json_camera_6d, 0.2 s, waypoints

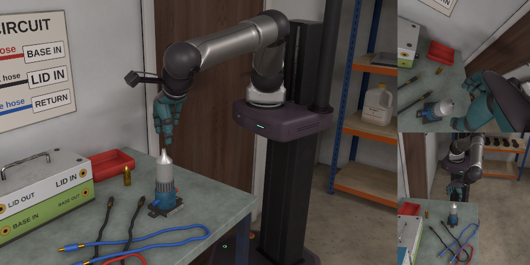R -87 4 968, -1 93 38, -33 -36 88, 66, tips 15 6 125, 21 87 126, 4 88 125, -12 88 122, -27 90 109. Base. Camera 582, 0 -93 -37
{"arm": {"position": [-0.087, 0.004, 0.968], "rotation": [-0.946, 0.117, -0.303, -0.325, -0.357, 0.876], "gripper": 0.066, "thumb": [0.015, 0.006, 0.125], "index": [0.021, 0.087, 0.126], "middle": [0.004, 0.088, 0.125], "ring": [-0.012, 0.088, 0.122], "little": [-0.027, 0.090, 0.109]}, "base": [0.000, 0.000, 0.000]}

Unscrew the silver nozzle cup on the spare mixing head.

{"arm": {"position": [-0.087, 0.032, 0.979], "rotation": [-0.946, 0.117, -0.304, -0.325, -0.357, 0.875], "gripper": 0.066, "thumb": [0.015, 0.006, 0.125], "index": [0.021, 0.087, 0.126], "middle": [0.004, 0.088, 0.125], "ring": [-0.012, 0.088, 0.122], "little": [-0.027, 0.090, 0.109]}, "base": [0.000, 0.000, 0.000]}
